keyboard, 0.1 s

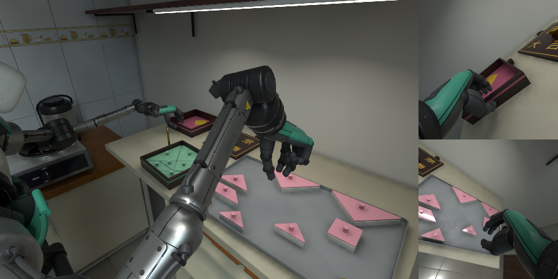R 131 289 413, 0 100 -1, 83 0 55, 18, tips 15 31 124, 24 63 125, 6 63 125, -10 40 66, -21 39 60. L -174 482 1130, 35 90 25, -72 43 -54, 27, tips 15 -26 124, 21 -68 125, 4 -68 125, -12 -69 122, -27 -70 109. Base. Camera 529, -1 46 89, 100 3 0

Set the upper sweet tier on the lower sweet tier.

L> f5 x7 thumb 0 -2 0 index 0 2 0 middle 0 2 0 ring 0 2 0 little 0 2 0
